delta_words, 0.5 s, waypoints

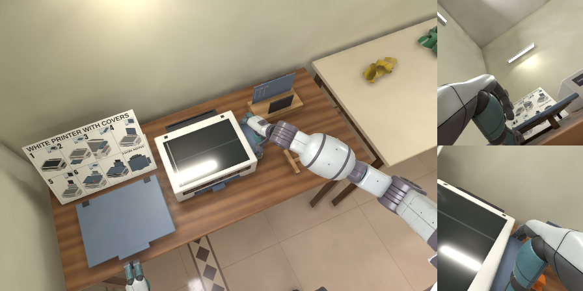R 123 1161 634, -14 99 3, -39 -8 92, 119, tips 23 -25 145, 30 139 148, 6 139 150. L -328 1177 138, -37 27 89, 10 96 -24, 16, tips 21 -9 153, 29 -44 130, 7 -47 128. Base. Camera 1251, -1 89 46, 100 1 0

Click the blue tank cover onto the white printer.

R right 1 up 3 away 1 tipaway 0t500500500i500501499m500501500 L near 1 open 1t500500500i500500500m500500500 B500500500
